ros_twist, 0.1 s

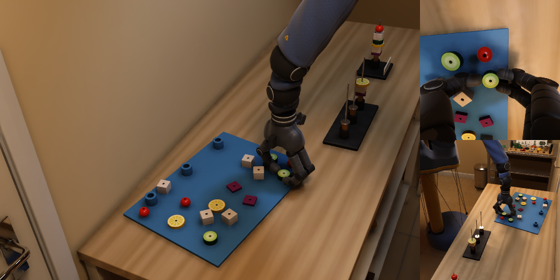R 330 -862 11, 0 0 -100, -62 78 0, 25, tips 0 -26 158, 15 22 160, -15 22 160. Base. Camera 545 177 897, -3 -81 -58, -99 9 -8

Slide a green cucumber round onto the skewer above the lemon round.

twist: {linear: {x: 0.000, y: 0.000, z: 0.021}, angular: {x: 0.00, y: 0.00, z: 0.00}}
gripper: {position: 0.010}
thumb: {thumb_x: 0.000, thumb_y: 0.000, thumb_z: 0.000}
index: {index_x: 0.000, index_y: 0.000, index_z: 0.000}
middle: {middle_x: 0.000, middle_y: 0.000, middle_z: 0.000}
cmd_vel: {linear: {x: 0.000, y: 0.000}, angular: {z: 0.00}}
